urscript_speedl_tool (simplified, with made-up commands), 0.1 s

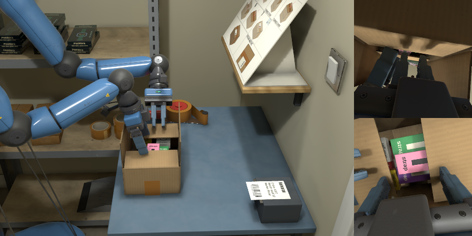R -103 708 998, 26 97 0, 2 0 -100, 94. L -59 694 1080, 2 64 -77, 100 0 2, 20. Base. Camera 834, 0 53 85, 100 -1 0

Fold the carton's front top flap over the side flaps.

right: speedl(in_tool([-0.003, -0.007, 0.007, 0.00, 0.00, 0.00]), a=5)
right: rq_move(0)
left: speedl(in_tool([0.015, 0.075, -0.200, 0.02, -0.41, -0.02]), a=5)
left: rq_move(146)
set_base([0.000, 0.000, 0.00])
